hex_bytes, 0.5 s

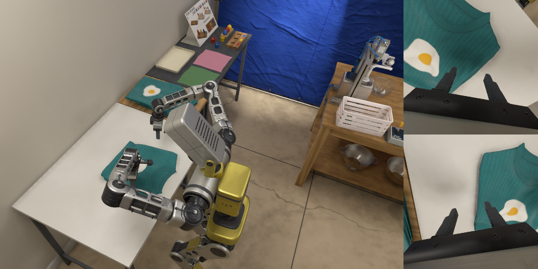R -196 1248 1180, -5 100 3, 0 3 -100, 62. L -293 1284 876, -5 100 3, -1 3 -100, 63. Base. Camera 1385, 3 73 68, 100 -4 0

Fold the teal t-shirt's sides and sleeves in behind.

98E87A7C07DB870B316FBA3C8BA8E97ED86FB1E6D1800800800
